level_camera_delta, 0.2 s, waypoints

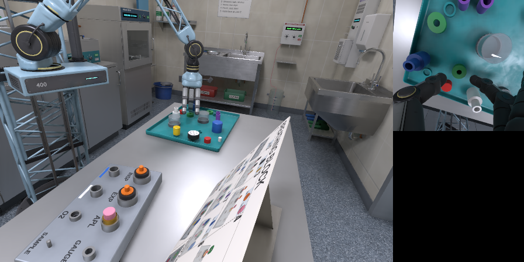R -6 377 1079, 0 100 0, 2 0 -100, 47, tips 0 -37 176, 30 125 157, 0 34 178, -30 125 157. Base. Camera 439, 3 43 90, 100 -6 0

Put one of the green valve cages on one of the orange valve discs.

R501518499500500500501t500501500i500500500m500500500r500500500 B500500500
